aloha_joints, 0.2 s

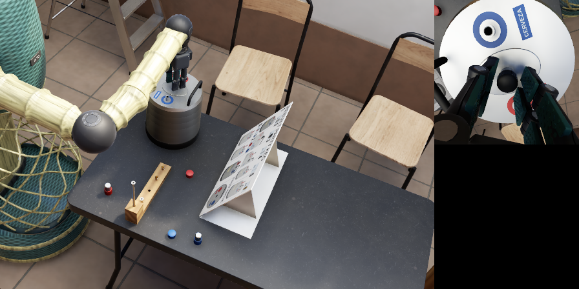R joints 91 14 93 102 92 93 -140, 639 164 260, 0 0 -100, -74 67 0, 32. Torso joints 640. Camera 1081 -1120 1535, -13 64 -76, 94 31 10
[1.594, 0.247, 1.630, 1.773, 1.608, 1.628, -2.451, 0.29, 0.640]

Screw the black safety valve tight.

[1.584, 0.248, 1.630, 1.776, 1.600, 1.627, -2.634, 0.29, 0.645]
